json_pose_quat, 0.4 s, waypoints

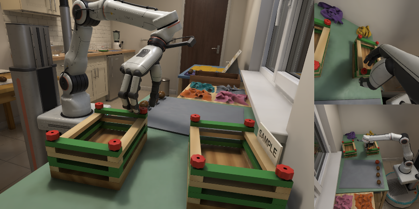R 530 -319 136, 0 0 -100, -50 -87 0, 62, tips 21 25 176, 34 108 178, 9 108 178, -14 57 94, -30 56 84. Base. Camera 689 -908 347, -18 93 -32, 98 20 4
{"arm": {"position": [0.530, -0.319, 0.136], "rotation": [0.001, 0.966, -0.257, 0.002], "gripper": 0.062, "thumb": [0.021, 0.025, 0.176], "index": [0.034, 0.108, 0.178], "middle": [0.009, 0.108, 0.178], "ring": [-0.014, 0.057, 0.094], "little": [-0.030, 0.056, 0.084]}, "base": [0.000, 0.000, 0.000]}

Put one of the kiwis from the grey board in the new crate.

{"arm": {"position": [0.523, -0.270, 0.158], "rotation": [0.000, 0.990, -0.144, 0.000], "thumb": [0.021, 0.024, 0.176], "ring": [-0.014, 0.057, 0.093], "little": [-0.030, 0.055, 0.085]}}
